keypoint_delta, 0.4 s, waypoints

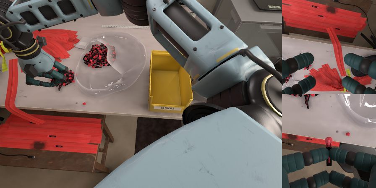R -294 409 296, 0 100 -4, 99 0 12, 0, tips 19 -7 109, 19 7 109, -19 6 109, -19 -6 109. L -468 305 140, -9 96 27, -99 -5 -15, 36, tips 19 26 110, 19 -26 111, -19 -26 110, -19 26 110. Camera 552, 1 85 53, 100 -1 0

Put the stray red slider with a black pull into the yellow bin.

R655496514499500506500500503t500502499i500497498m500497499r500503498 L500494500504501500495501499t500500500i500500500m500500500r500500500
